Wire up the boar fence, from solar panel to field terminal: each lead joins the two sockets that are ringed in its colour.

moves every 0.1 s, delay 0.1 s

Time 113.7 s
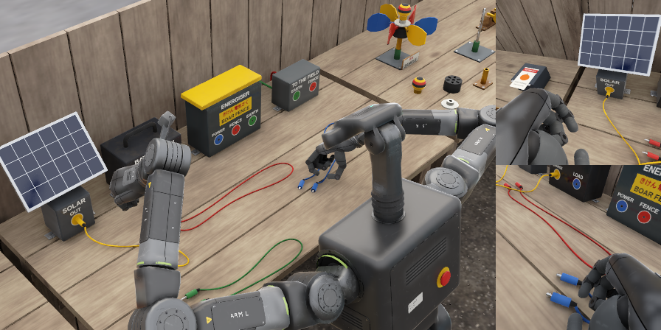C538 R550798613479590463407493537010t518529607i518565608m506543574r490540566l478539559e660754610 L440733521512590541599492489012t517472606i517434608m506457574r490460566l479461559e460730432

L501499500500501500500
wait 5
L500499499
hold
L500499500
hold
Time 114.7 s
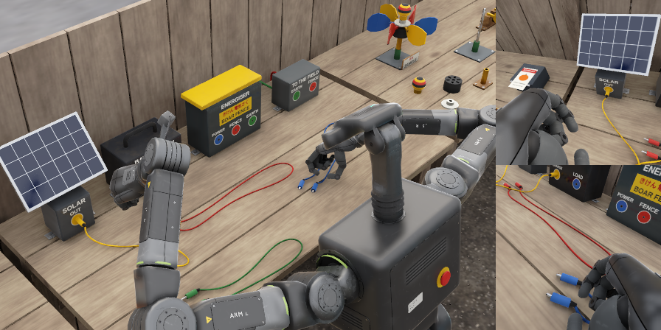C538 R550798613479590463407493537010t518529607i518565608m506543574r490540566l478539559e660754610 L440733521512590541599492488012t517472606i517434608m506457574r490460566l479461559e460730432

hold
hold
R496502496
R492505492500499500500
R488510489 L500500499
R487513490500499500500e488497509
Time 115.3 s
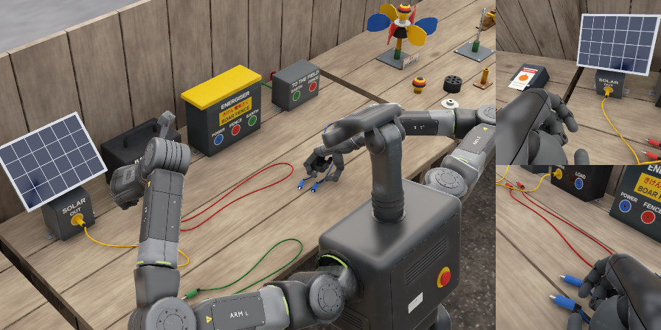C538 R548800611479590463407493536010t518529607i518565608m506543574r490540566l478539559e659754611 L440733522512590541599492488012t517472606i517434608m506457574r490460566l479461559e460730432

R491515493500499500500e490497507
R497514497
R500511499
R501508500
R501507500
